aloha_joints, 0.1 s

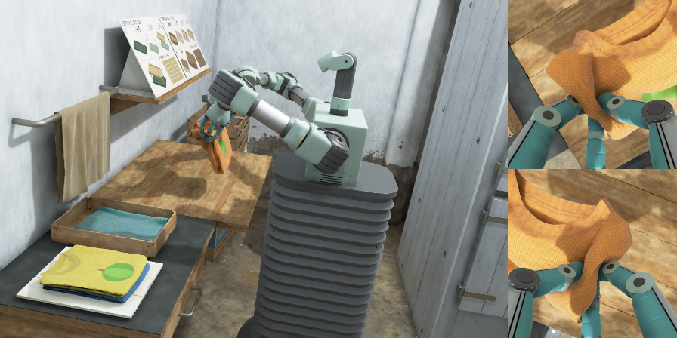R joints 108 59 -90 122 -121 94 -46, 494 -248 1060, 42 16 -89, -8 -97 -21, 5, tips 0 -16 144, 8 1 147, -7 2 146. L joints 117 7 -100 103 -115 83 -18, 494 -89 1059, 40 -17 -90, -6 -99 16, 4, tips 0 15 145, 5 -2 147, -9 0 147. Torso joints 334. Base. Camera 127 1600 1593, 9 -93 -35, -98 -14 11
[2.034, 0.125, -1.748, 1.794, -2.006, 1.447, -0.307, 0.03, 0.000, 0.015, 0.145, 0.005, -0.002, 0.147, -0.009, 0.000, 0.147, 1.889, 1.022, -1.569, 2.124, -2.110, 1.648, -0.810, 0.03, 0.000, -0.016, 0.144, 0.008, 0.001, 0.147, -0.007, 0.002, 0.146, 0.334, 0.000, 0.000, 0.000]

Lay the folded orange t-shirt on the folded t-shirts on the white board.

[2.034, 0.138, -1.747, 1.805, -2.008, 1.444, -0.306, 0.22, 0.000, -0.008, 0.131, -0.027, 0.016, 0.117, 0.027, 0.016, 0.117, 1.892, 1.010, -1.570, 2.125, -2.114, 1.655, -0.799, 0.18, 0.000, 0.006, 0.132, -0.025, -0.014, 0.118, 0.025, -0.014, 0.118, 0.334, 0.002, 0.021, 0.000]
